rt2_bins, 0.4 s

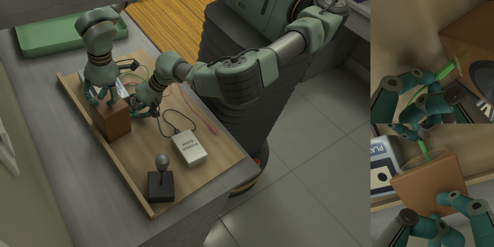R 628 7 939, 3 -1 -100, 69 72 1, 32, tips 0 28 102, 13 8 147, -23 18 149. L 538 -3 810, 47 -19 -86, 87 27 41, 13, tips 0 -28 102, 8 -1 143, -8 -1 143. Base. Camera 786 586 1578, -39 -48 -79, -84 53 10

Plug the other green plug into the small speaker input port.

0 125 128 128 128 128 128 186 128 128 128 128 128 128 128 128 128 138 130 131 128 123 129 219 128 128 128 128 128 128 128 128 128 128 128 128
